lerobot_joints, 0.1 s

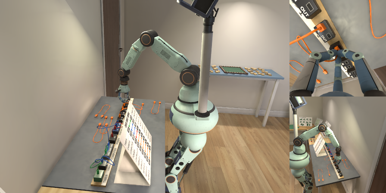R joints 23 46 99 4 31 33, 468 -207 78, 0 0 -100, 50 -87 -1, 0, tips 0 -9 145, 6 3 143, -7 5 145. Torso joints 312. Base. Camera 201 1372 843, 6 -91 -41, -100 -8 4
{"j1.pos": 23.3, "j2.pos": 46.3, "j3.pos": 98.7, "j4.pos": 4.1, "j5.pos": 30.8, "j6.pos": 33.4, "grip.pos": 0, "thumb_x.pos": 0.0, "thumb_y.pos": -9.2, "thumb_z.pos": 144.5, "index_x.pos": 5.6, "index_y.pos": 3.0, "index_z.pos": 143.2, "middle_x.pos": -7.0, "middle_y.pos": 5.3, "middle_z.pos": 144.5, "t1.pos": 312.4, "forward.pos": 0.0, "left.pos": 0.0, "turn_left.pos": 0.0}

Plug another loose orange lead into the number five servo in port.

{"j1.pos": 23.3, "j2.pos": 45.0, "j3.pos": 99.1, "j4.pos": 4.0, "j5.pos": 31.6, "j6.pos": 33.5, "grip.pos": 16, "thumb_x.pos": 0.0, "thumb_y.pos": -22.2, "thumb_z.pos": 146.5, "index_x.pos": 19.6, "index_y.pos": 11.0, "index_z.pos": 146.2, "middle_x.pos": -19.0, "middle_y.pos": 11.3, "middle_z.pos": 146.5, "t1.pos": 312.5, "forward.pos": 0.0, "left.pos": 0.0, "turn_left.pos": 0.0}
